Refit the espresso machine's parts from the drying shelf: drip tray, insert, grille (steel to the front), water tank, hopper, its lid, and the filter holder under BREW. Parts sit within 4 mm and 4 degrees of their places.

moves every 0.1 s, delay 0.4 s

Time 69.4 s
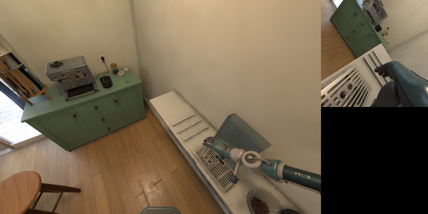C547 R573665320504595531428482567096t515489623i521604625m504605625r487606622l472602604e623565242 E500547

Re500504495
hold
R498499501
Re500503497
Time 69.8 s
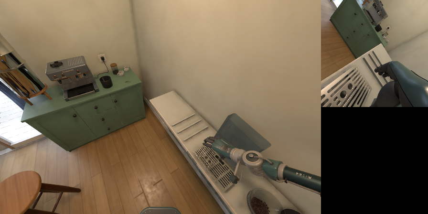C547 R573665319504595530428482567096t515489623i521604625m504605625r487605622l472602604e623567241 E500547

hold
R498500499e500503496
Re500503496
Re500503496
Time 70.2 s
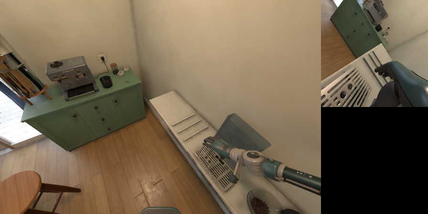C547 R572665319505595531428482567096t515489623i521604625m504605625r487606622l472602604e623568240 E500547

R499499500499499500500e500502497
hold
hold
hold
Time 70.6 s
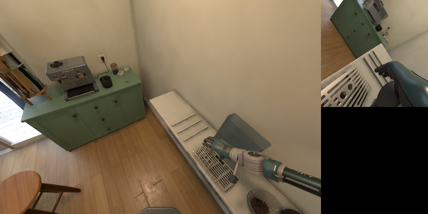C547 R572665319505595531428482567096t515489623i521604625m504605625r487606622l472602604e623569238 E500547

R498500498e499505496
Re499506494
R501506499
R507517504500500499500
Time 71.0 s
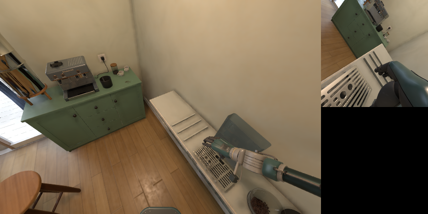C547 R572665320504595530428482567096t515489623i521604625m504605625r487606622l472602604e623570238 E500547

R509524505
R507523503
R503518500499499500500
R500514499
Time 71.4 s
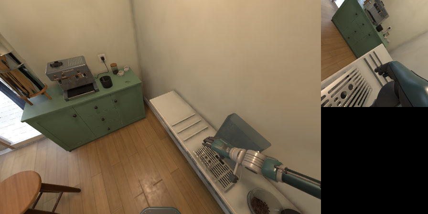C547 R573666320504595530428482567096t515489623i521604625m504605625r487606622l472602604e623572237 E500547

R496509498
R491505494
R489501492
R488499492
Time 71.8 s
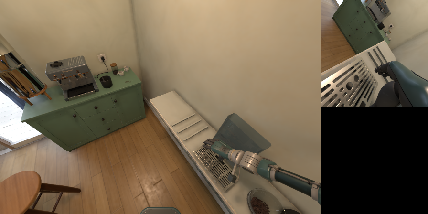C547 R576676321505596529427483566096t515489623i521604625m504605625r487605622l472602604e621576240 E500547

R487499492
R487499493t502500500
R487500493
R488499493
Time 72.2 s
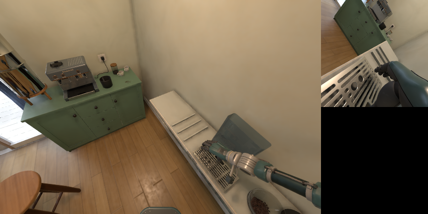C547 R573678320505596529427483566096t514489623i521604625m504605625r487605622l472602604e620580239 E500547

R488499492
R488499492
R489499494499497499500
R492497496496493497500
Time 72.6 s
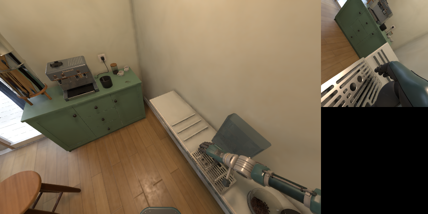C547 R569678317505596529427483566096t515489623i521604625m504605625r487605622l472602604e619583236 E500547

R497496498493491495500
R499496497491491494500e505477528
R498496496491490493500t499500500e502485521
R496496493491487494500e501489516
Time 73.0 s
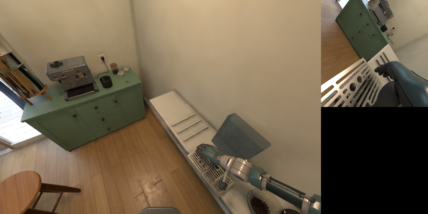C547 R564678315505596529426484565096t515489623i521604625m504605625r487605622l472602604e619585234 E500547

R496496493492484495500e500492514
R496497492493480497500e499495513
R496499492494477499500
R496499491495475500500
